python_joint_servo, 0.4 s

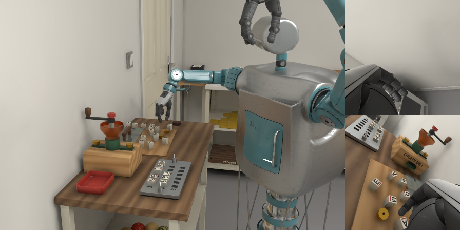R joints 115 128 -103 111 106 -65 -44, 272 -543 942, 1 1 -100, 92 39 1, 17, tips 15 24 124, 15 70 125, 6 43 74. L joints 147 41 -74 69 -90 115 -150, 451 300 1406, 0 0 -100, -100 0 0, 45, tips 15 -17 124, 21 -77 125, 4 -77 125. Torso joints 278. Base. Camera 985 899 1471, -45 -84 -30, -89 47 1
right.servo_j([2.005, 2.230, -1.799, 1.939, 1.850, -1.131, -0.767])
right.gripper.move(0.017)
right.move_thumb(0.015, 0.024, 0.124)
right.move_index(0.015, 0.070, 0.125)
right.move_middle(0.006, 0.043, 0.074)
left.servo_j([2.567, 0.707, -1.286, 1.205, -1.573, 2.011, -2.621])
left.gripper.move(0.045)
left.move_thumb(0.015, -0.017, 0.124)
left.move_index(0.021, -0.077, 0.125)
left.move_middle(0.004, -0.077, 0.125)
torso.move(0.278)
base.move(0.000, 0.000, 0.000)

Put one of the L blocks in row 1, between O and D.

right.servo_j([2.037, 2.246, -1.819, 1.689, 1.981, -1.346, -1.225])
right.move_thumb(0.015, 0.025, 0.124)
right.move_index(0.015, 0.069, 0.125)
left.servo_j([2.567, 0.707, -1.287, 1.203, -1.574, 2.011, -2.622])
left.move_index(0.021, -0.076, 0.125)
